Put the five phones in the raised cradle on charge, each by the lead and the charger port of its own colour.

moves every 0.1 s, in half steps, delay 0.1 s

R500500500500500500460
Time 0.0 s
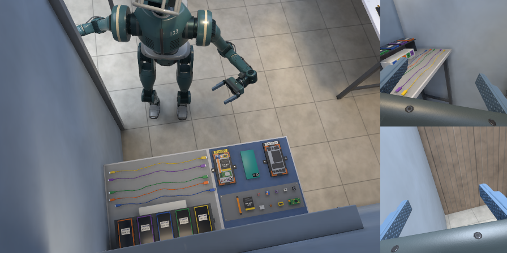C571 R322868451508507401400501492110e385871539 L558859420415507448453535581110e577884512

R496500518504498500460
R488502545508498499460
R482504573512496499460
R480506595516494499460
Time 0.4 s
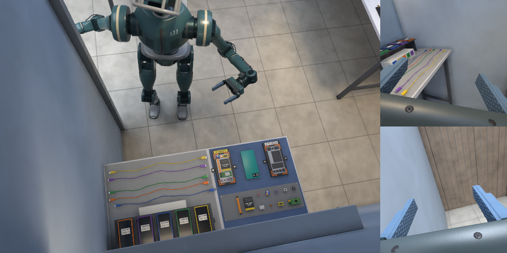C571 R321869458509511401400502491086e385869541 L558859420415507448453535581110e577884512

R493506602520494500460
R515508600524492502460
R547508582524492502461e538482546
R577506561522492502500e563506538
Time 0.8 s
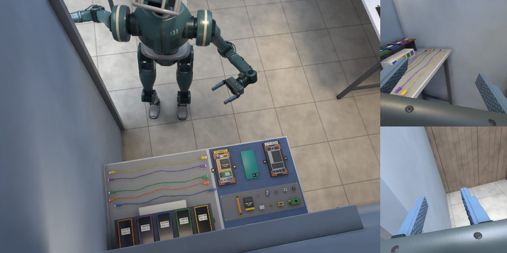C571 R323871481515528405401503485046e388860553 L558858420415507448453535581110e577884512

R597508543522492504500e578520529
R604506529520492504500e582520525
R606506523518494504500e585524516
R605506521518494504500e585514516
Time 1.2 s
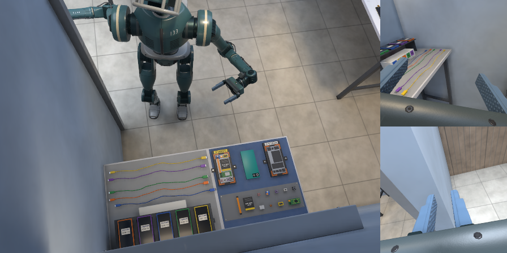C571 R342872488518542411402503482025e401863558 L558859420415507448453535581110e576884512

R605506521518492504500
R607506521518492506500
R605506521516492505500e591492514
R601506521516492505500e587508494
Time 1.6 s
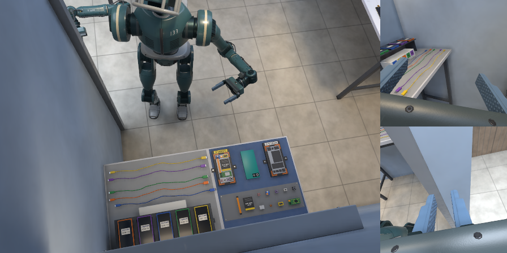C571 R365873494519554418403501478025e421863563 L558859420415507448453535581110e576884512

R585506518514494505500e575508487
R561504509510494503500
R536502505
R514500501
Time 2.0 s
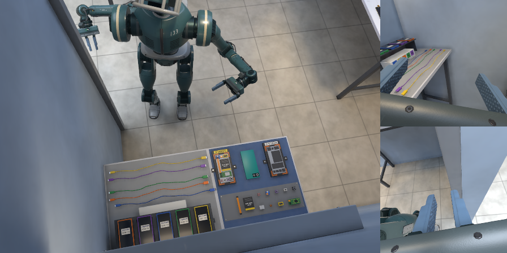C571 R382874497521562425404500474025e438863562 L558859420415507448453535581110e577884512

hold
R500500500500500500500
hold
Re501492506
Re501478516
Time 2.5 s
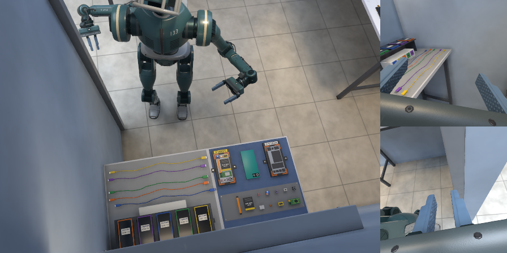C571 R382874498521562425404500474025e439863562 L558859420415507448453535581110e577884512

hold
hold
hold
B501501500
B503503500
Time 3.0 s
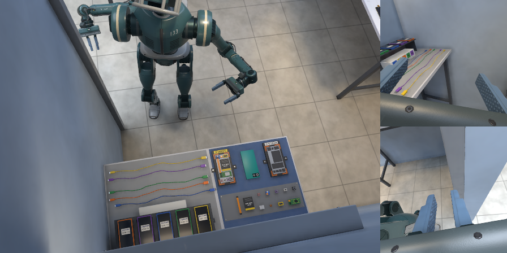C571 R382874497521562424404500474025e439860564 L558858420415507448453535581110e577884511

B506506499
B510510498
B514514498
B517518497
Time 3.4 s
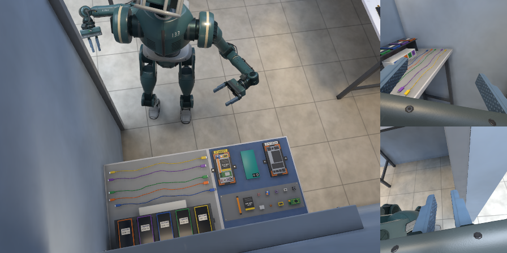C571 R386874494521562424403500474025e443860560 L561858415414507449454535582110e581884507

B520520497
B523523496
B526526496
B528529495
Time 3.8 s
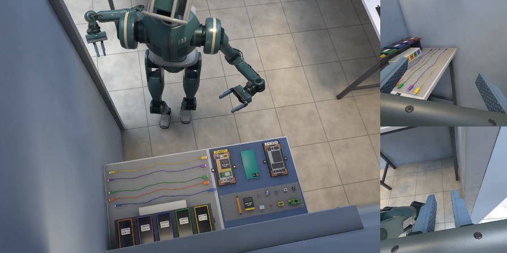C571 R395874485520562424403500475025e453860550 L570858404414507450455535582110e590884495

B531531495
B533533495
B534534495
B535536494
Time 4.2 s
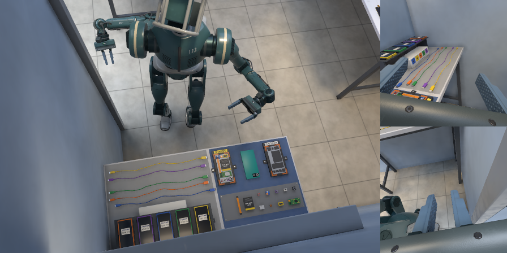C571 R409874471519562424403500477025e468860536 L582859388413507451456534583110e604884479

B537537494
B538538494
B538538494
B537538494
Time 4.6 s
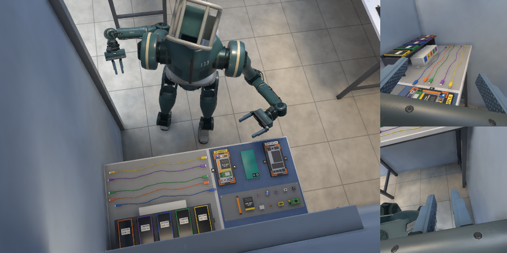C571 R424874455517562424402500478025e484860519 L596859369412507453457534584110e619884460

B538538494
B537537494
B536536494
B535535494
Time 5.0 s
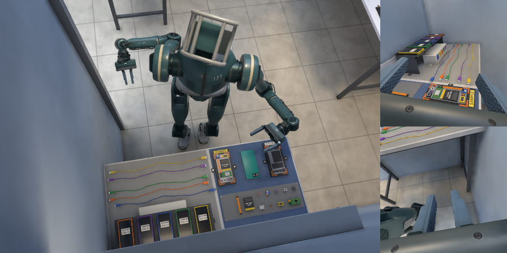C571 R437874441516562423402500480025e496860506 L607859352411507454459534584110e630884445

B533533495
B531531495
B529529495
B527528496
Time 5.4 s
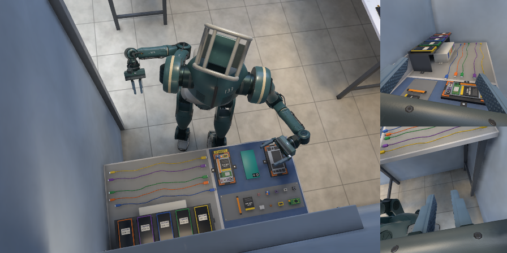C571 R451874426514562423402500482025e514860487 L620858333411507456460535585110e646884423

B523524497
B521521497
B518518497
B515515497
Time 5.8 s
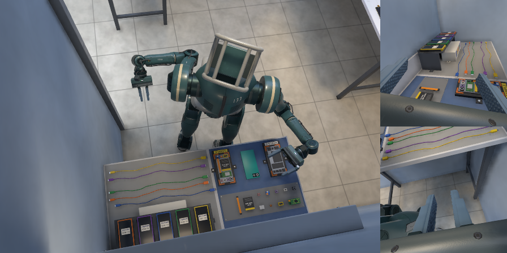C571 R460874416514562423402500483025e523860477 L627858322410507457461535585110e655884412

B511511498
B507508499
B504504499
hold
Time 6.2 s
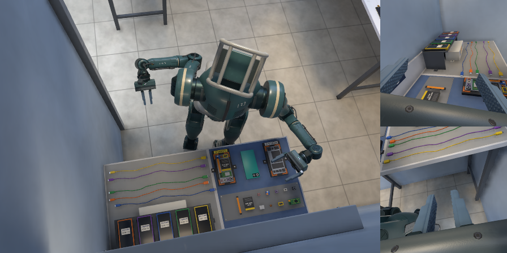C571 R463874413513562423401500483025e526860473 L630859318410507457462534586110e657884408

hold
hold
hold
hold
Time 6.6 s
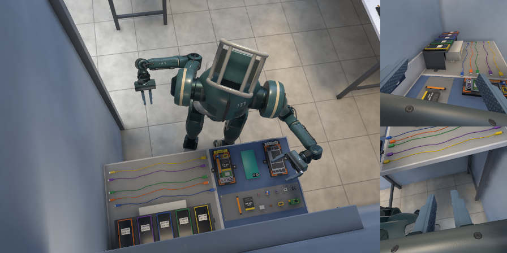C571 R463874413513562423401500483025e526860473 L630859318410507457462535586110e658884407

hold
hold
R500508500e500508500 L500508500e500508500
R500522500e500522500 L500522500e500522500
R500538500e500536500 L500538500e500536500
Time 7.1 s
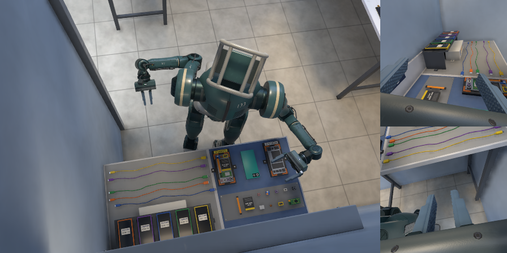C571 R463877413513562423401500483025e526862473 L630861318410507457462535586110e657886407

R500548500e502544498 L500548500e498544502
R500552500e502546496 L500552500e496544502
R500548500e502544498 L500548500e498542502
R500540500e500540500 L500540500e502540500
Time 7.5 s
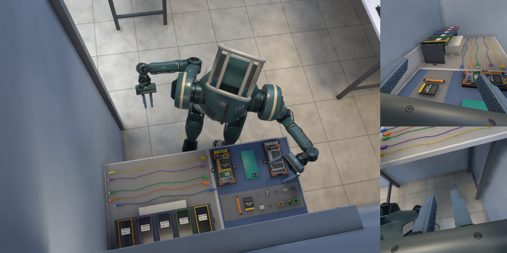C571 R463888413513562423401500483025e526872472 L630872318410507457462534586110e657895408

R500538500e500540500 L500538500e502540500
R500536500e498540502 L500536500e502540498
R500526500e495536506 L500526500e504538496
hold
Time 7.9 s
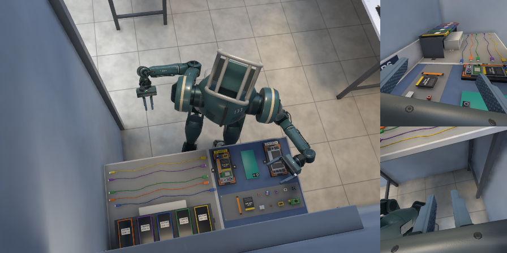C571 R463895413513562423401500483025e526879473 L630879318410507457462534586110e657902408

hold
hold
hold
hold
L500502500
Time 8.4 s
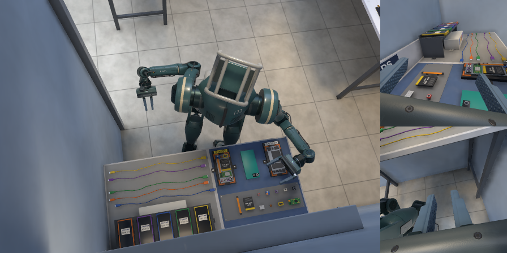C571 R463895413513562423401500483025e526881473 L630879318410507457462535586110e658905407

R500500496498498500500
R501500486496494502500
R502498474492486503500
R505496462487480507500
R508492453483474509500
